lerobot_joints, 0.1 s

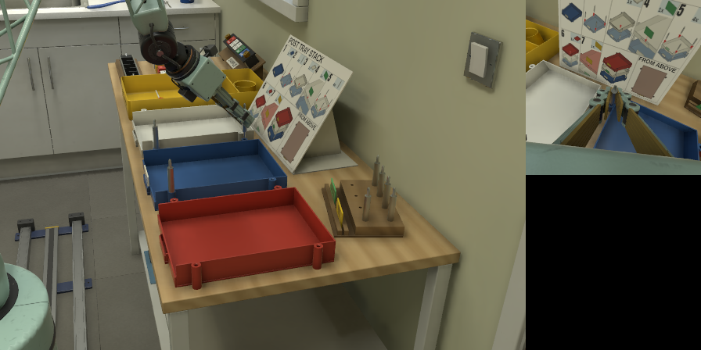R joints 37 36 119 57 -27 151, 639 -616 114, 25 -66 -71, -94 -35 0, 12. Torso joints 33. Base. Camera -781 -263 668, 86 -25 -44, -27 -96 2
{"j1.pos": 36.8, "j2.pos": 35.9, "j3.pos": 119.5, "j4.pos": 56.9, "j5.pos": -27.1, "j6.pos": 150.6, "grip.pos": 7, "t1.pos": 33.1, "forward.pos": 0.0, "left.pos": 0.0, "turn_left.pos": 0.0}

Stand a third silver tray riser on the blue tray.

{"j1.pos": 36.8, "j2.pos": 37.1, "j3.pos": 119.7, "j4.pos": 54.4, "j5.pos": -28.0, "j6.pos": 153.4, "grip.pos": 0, "t1.pos": 33.1, "forward.pos": 0.0, "left.pos": 0.0, "turn_left.pos": 0.0}
